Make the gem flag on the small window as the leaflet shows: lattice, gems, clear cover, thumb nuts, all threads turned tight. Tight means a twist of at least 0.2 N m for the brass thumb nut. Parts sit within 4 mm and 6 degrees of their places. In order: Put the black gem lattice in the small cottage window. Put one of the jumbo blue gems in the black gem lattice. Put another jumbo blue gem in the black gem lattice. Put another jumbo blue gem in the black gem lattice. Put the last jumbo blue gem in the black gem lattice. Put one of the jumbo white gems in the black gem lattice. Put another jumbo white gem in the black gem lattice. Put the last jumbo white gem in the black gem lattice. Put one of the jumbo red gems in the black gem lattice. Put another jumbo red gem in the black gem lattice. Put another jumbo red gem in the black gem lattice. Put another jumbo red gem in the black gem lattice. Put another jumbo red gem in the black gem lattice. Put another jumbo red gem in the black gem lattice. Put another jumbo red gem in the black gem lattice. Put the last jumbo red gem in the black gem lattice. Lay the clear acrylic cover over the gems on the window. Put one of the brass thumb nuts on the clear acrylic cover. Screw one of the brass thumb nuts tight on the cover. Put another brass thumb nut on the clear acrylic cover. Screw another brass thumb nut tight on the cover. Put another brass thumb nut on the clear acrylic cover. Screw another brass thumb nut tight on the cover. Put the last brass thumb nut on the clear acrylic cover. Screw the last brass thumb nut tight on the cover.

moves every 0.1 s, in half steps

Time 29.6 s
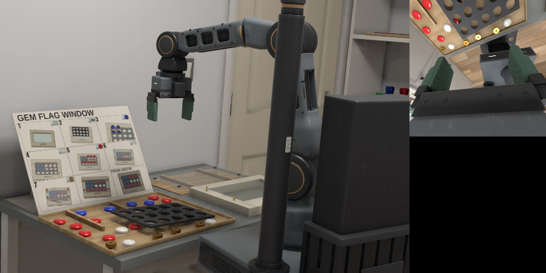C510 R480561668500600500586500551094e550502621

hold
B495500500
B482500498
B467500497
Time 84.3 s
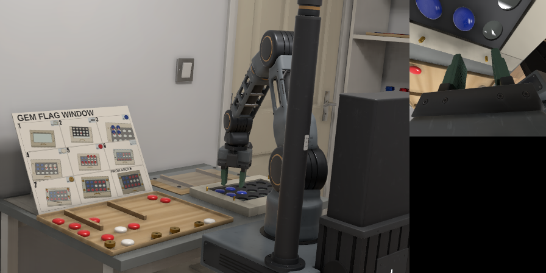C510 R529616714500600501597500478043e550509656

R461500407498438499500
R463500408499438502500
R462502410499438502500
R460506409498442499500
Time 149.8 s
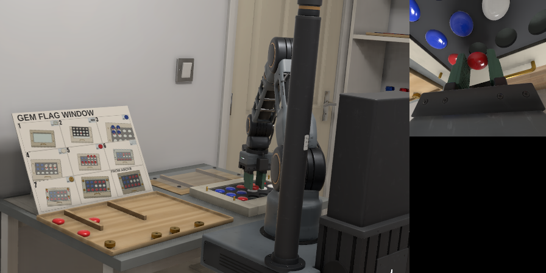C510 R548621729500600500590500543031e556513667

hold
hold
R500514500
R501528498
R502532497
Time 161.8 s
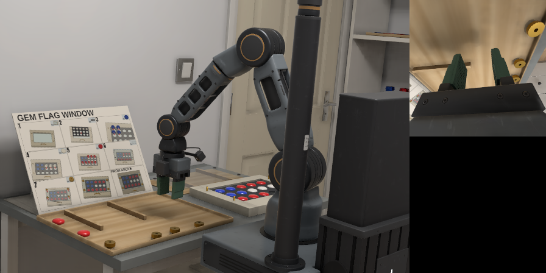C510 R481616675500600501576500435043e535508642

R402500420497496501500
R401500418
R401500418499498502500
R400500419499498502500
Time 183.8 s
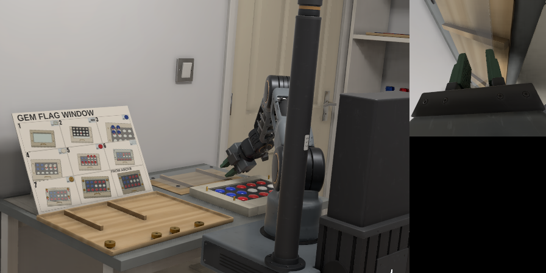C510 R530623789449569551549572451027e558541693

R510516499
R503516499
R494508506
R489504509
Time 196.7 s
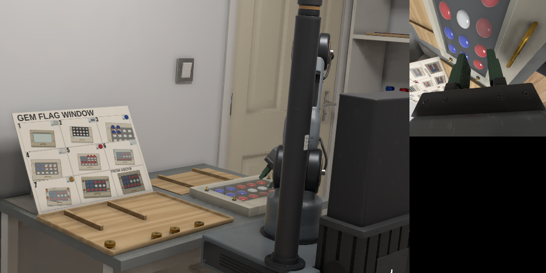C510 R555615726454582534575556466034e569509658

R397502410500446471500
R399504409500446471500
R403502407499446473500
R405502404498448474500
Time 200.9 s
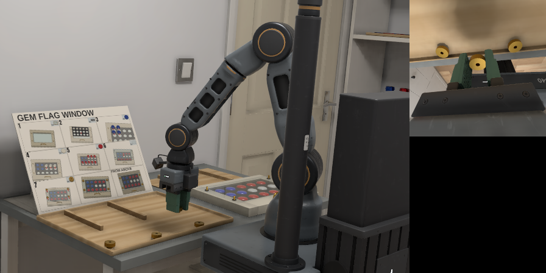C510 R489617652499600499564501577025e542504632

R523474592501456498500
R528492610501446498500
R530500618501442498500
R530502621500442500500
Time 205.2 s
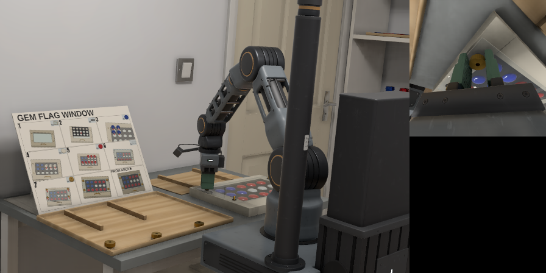C510 R511623732500600500507500600025e539521671

R500500500500610500500
R500500500500612500500
R500500500500610500500
R498500499500612500500
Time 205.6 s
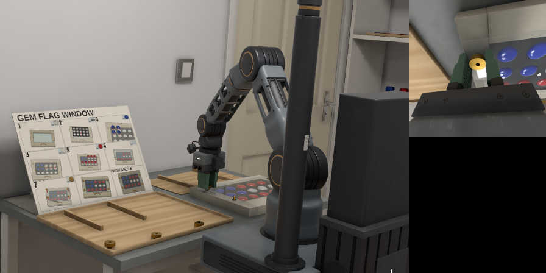C510 R511623732500600500578500563025e539521671

R498500499498612499500
R498500499498612499500
R498500499500610500500
R498500499501612498500
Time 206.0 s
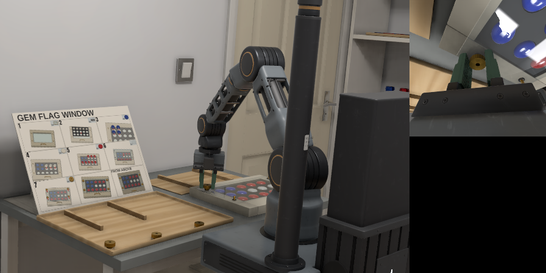C510 R511623732500600500599500485025e539521671

R498500499501612498500
R498500499500612500500
R498500499500610500500
R498500499500612500500
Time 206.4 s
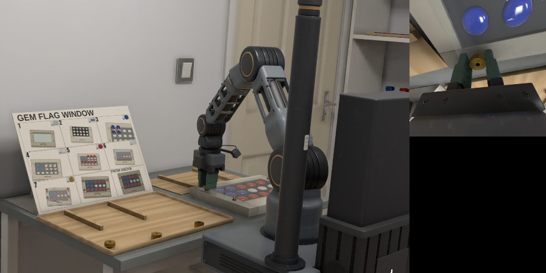C510 R512623732500600500556500417025e539521671

R498500499500612500500
R498500499500612500500
R498500499500612500500
R498500499500612500500
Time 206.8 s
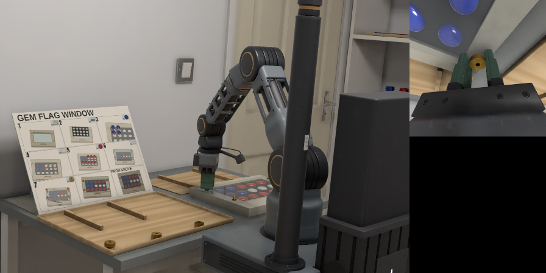C510 R512623732500600500476500403025e539521671

R498502499500608500510
R498502499500594500507
R498502499500572500500
R498502499500540500500
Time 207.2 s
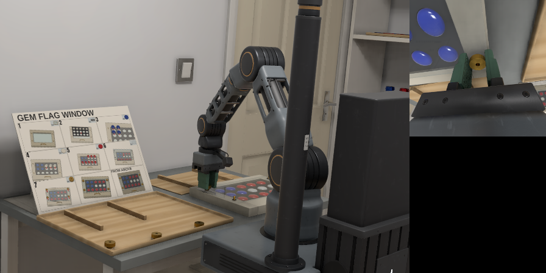C510 R511623731500600500424500435029e539521671

hold
R500500500500502500500
hold
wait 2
R500500500500472500500
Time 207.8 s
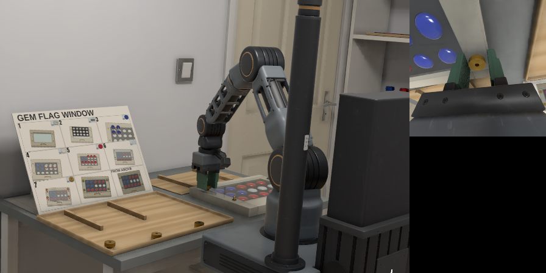C510 R511624731500600500424500435032e539521671

R500500500500442500500
R500500500500414500500
R500500500500398500500
R500500500500390500500
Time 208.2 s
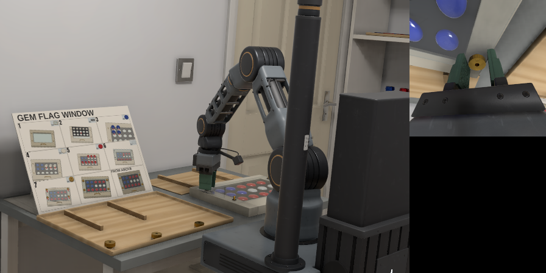C510 R511624731500600500480500402032e539521671

R500500500500390500500
R500500500500390500500
R500498500499388502500
R500498500499388502500
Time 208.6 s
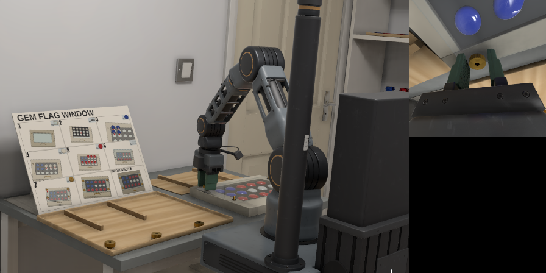C510 R511623731500600500559500419032e539521671

R500500500500388500500
R500500500500388500500
R500500500500390500500
R502500501500390500500
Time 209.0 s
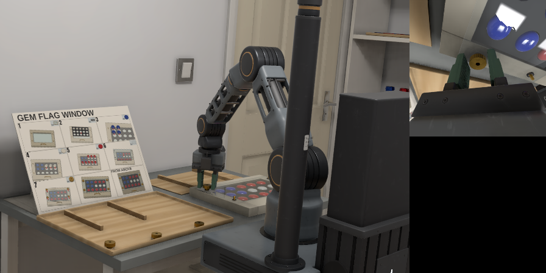C510 R511623731500600500599500488032e539521671

R500500500500388500500
R500500500500388500500
R500500500500388500500
R500500500500390500500
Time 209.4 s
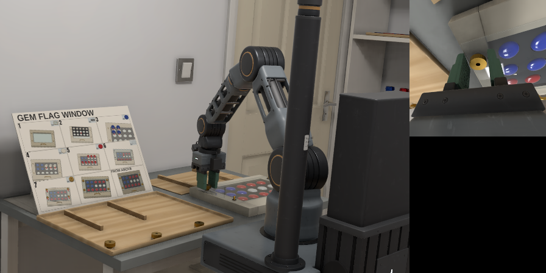C510 R511623731500600500576500565032e539521671

R500500500500388500500
R500500500500386500500
R500500500500388500500
R500500500500390500500
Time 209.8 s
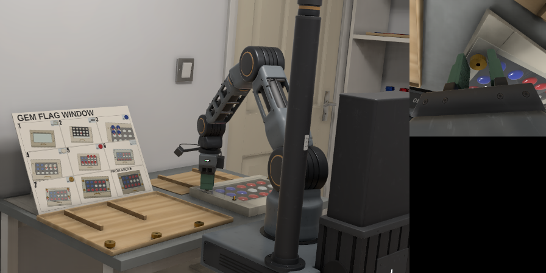C510 R511623731500600500502500600032e539521671

R500500500500390500500
R500500500500390500500
R500500500500388500500
R500500500500388500500
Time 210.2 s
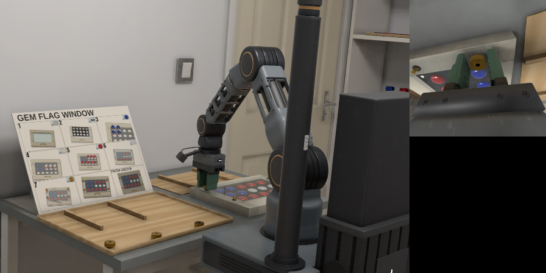C510 R511623731500600500428500569032e539521671

R500500500500392500489
R500500500500406500500
R500500500500428500500
R500500500500460500500
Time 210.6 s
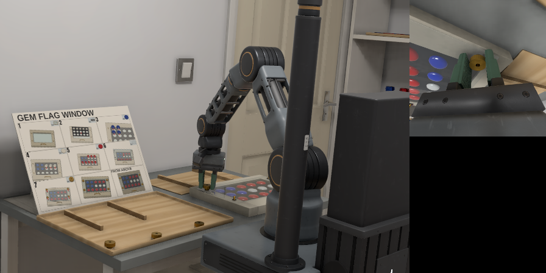C510 R511624731500600500401500515025e539521671

R499500502500486500500
hold
hold
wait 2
R499500502500528500500
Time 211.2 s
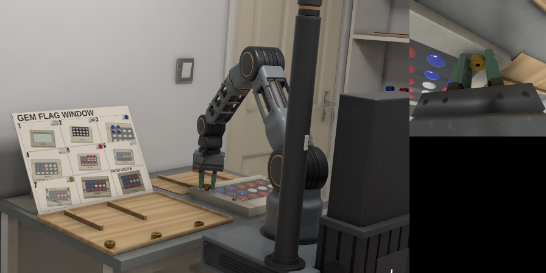C510 R511624731500600500401500514025e539521671

R499500502500558500500
R499500502500586500500
R499500502500604500500
R500500500500612500500
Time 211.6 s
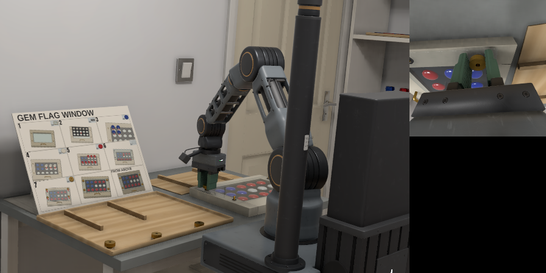C510 R511624731500600500430500572025e539521672

R500500500500612500500
R500500500500610500500
R500500500501612498500
R500500500501612498500
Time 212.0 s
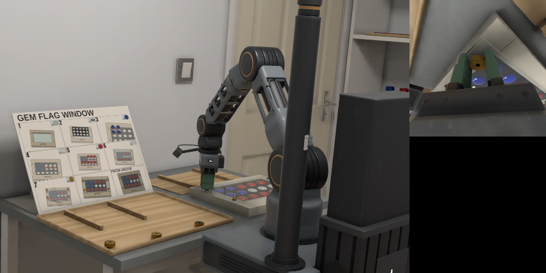C510 R511624732500600500506500600025e539521672

R500500500500612500500
R500500500500612500500
R501500498500612500500
R501500498500612500500
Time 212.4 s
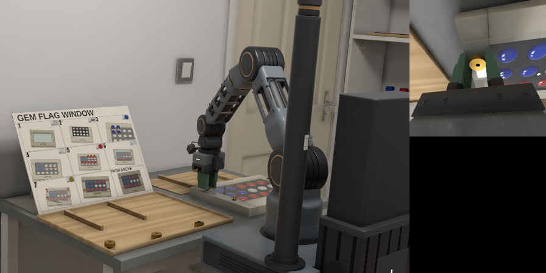C510 R511624732500600500578500563025e539521672

R501500498500610500500
R499500497500610500500
R499500497500612500500
R499500497500612500500
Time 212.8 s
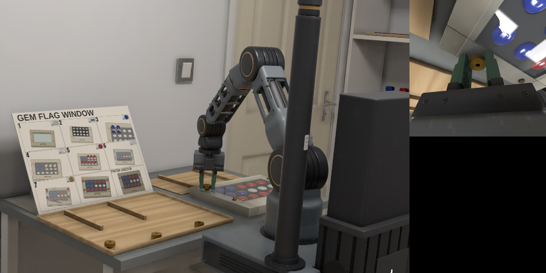C510 R512624732500600500599500486025e539521672

R499500497500612500500
R499500497500612500500
R498500499500612500500
R498500499500612500500
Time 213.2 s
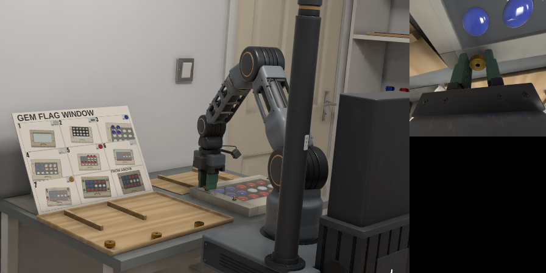C510 R512624732500600500556500417025e539521672

R498500499500612500500
R498500499500612500500
R498500499500612500500
R498500499500610500500
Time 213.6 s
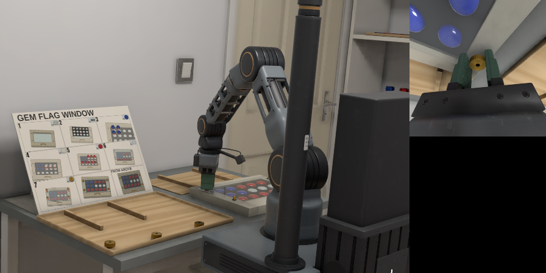C510 R512624732500600500477500403025e539521672

R497500501500608500510
R497500501500594500507
R497500501500572500500
R497500501500542500500
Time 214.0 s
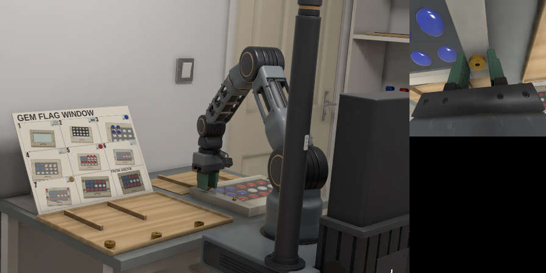C510 R511624732500600500424500435032e539521672

hold
hold
hold
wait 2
R500500500500472500500
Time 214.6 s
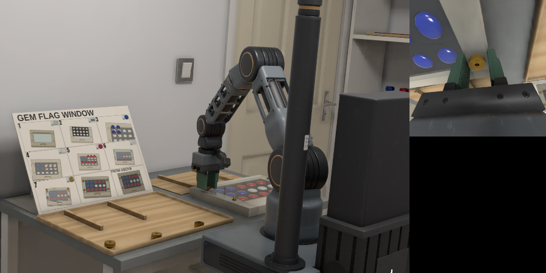C510 R511624731500600500423500436032e539521672

R500500500500442500500
R500500500500416500500
R500500500500398500500
R500500500500390500500
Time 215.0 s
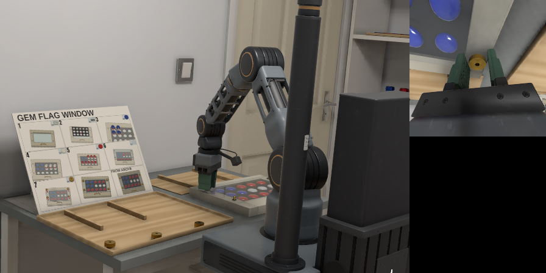C510 R511624732500600500470500405032e539521672

R500500500499388502500
R500500500499388502500
R500500500500386500500
R500500500500386500500
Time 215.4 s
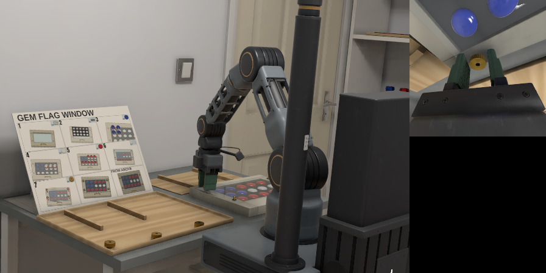C510 R511624732500600500550500413032e539521672

R500500500500388500500
R502500501500388500500
R500500500500388500500
R500500500500390500500
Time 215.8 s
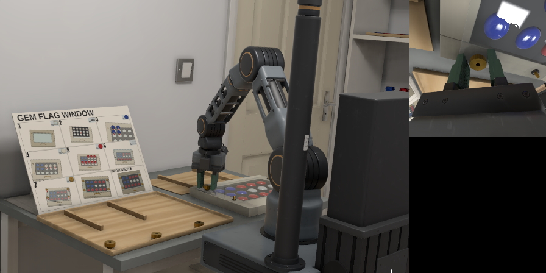C510 R511624732500600500598500478032e539521672

R500500500500386500500
R500500500500388500500
R500500500500390500500
R500500500500388500500
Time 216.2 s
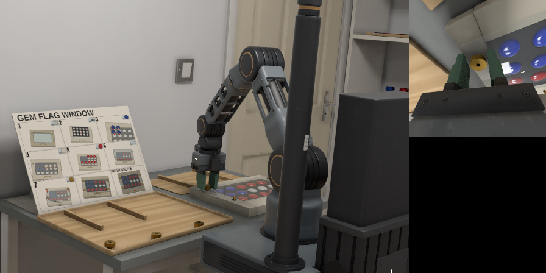C510 R511624732500600500582500558032e539521672

R500500500500388500500
R500500500500390500500
R500500500500388500500
R500500500500388500500
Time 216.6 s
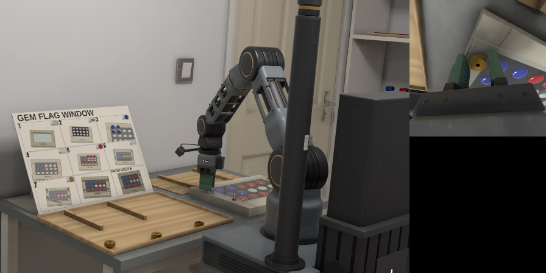C510 R511624732500600500512500599032e539521672

R500500500500388500500
R500500500500388500500
R500500500500390500500
R500500500500388500500
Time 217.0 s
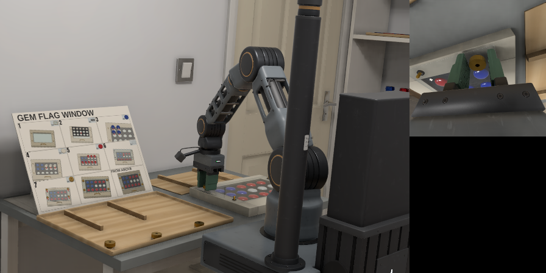C510 R511624732500600500435500576032e539521672

R500498500500392500489
R500498500500406500500
R500500500500428500500
R500500500500460500500
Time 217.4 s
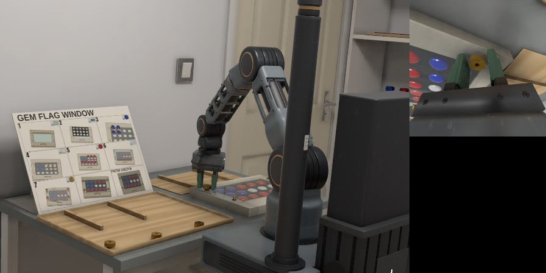C510 R511624732500600500402500517031e539521672

R500500500500486500500
hold
hold
hold
hold
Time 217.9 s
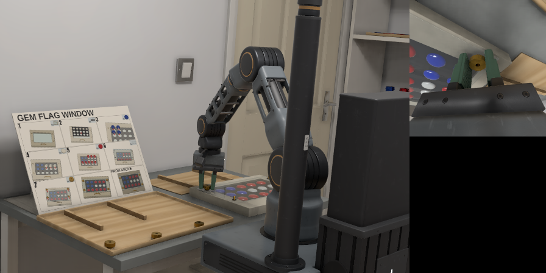C510 R511624731500600500401500511025e539521672

R500500500500528500500
R500500500500558500500
R500500500500584500500
R500500500500602500500
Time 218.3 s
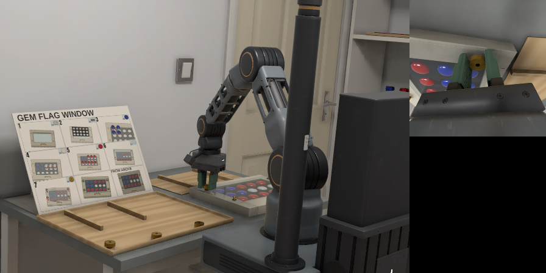C510 R511624731500600500417500555025e539521672

R500500500500610500500
R500500500500614500500
R500500500501612498500
R500500500501610498500
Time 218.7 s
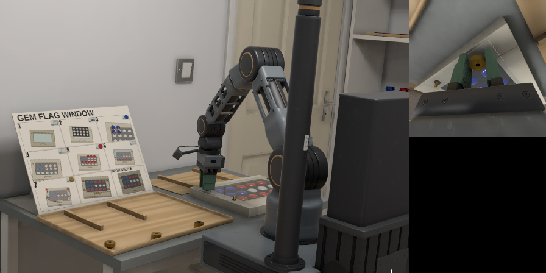C510 R511624732500600500485500599025e539521672

R500500500500612500500
R500500500500612500500
R500500500500614500500
R500500500500612500500
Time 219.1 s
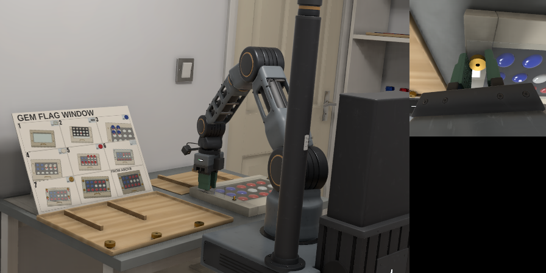C510 R511624732500600500563500578025e539521672

R498500499500610500500
R498500499500612500500
R498500499500612500500
R498500499500612500500
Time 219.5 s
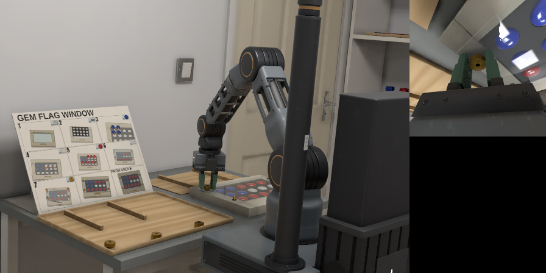C510 R511624732500600500600500506025e539521672

R498500499500612500500
R498500499500612500500
R498500499500610500500
R498500499500612500500
